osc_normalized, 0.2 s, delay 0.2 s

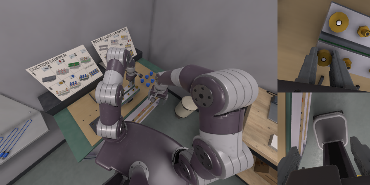R 348 36 1062, 0 0 -100, 0 -100 0, 94. L 495 297 961, -1 0 -100, -98 22 1, 25. Base. Camera 8 28 1632, 51 21 -83, 38 -92 0

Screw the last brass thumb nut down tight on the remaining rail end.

[0.000, -0.002, 0.000, 0.000, 0.000, 0.000, -1.00, -0.001, 0.000, 0.000, -0.002, -0.017, -0.682, 1.00, 0.000, 0.000, 0.000]
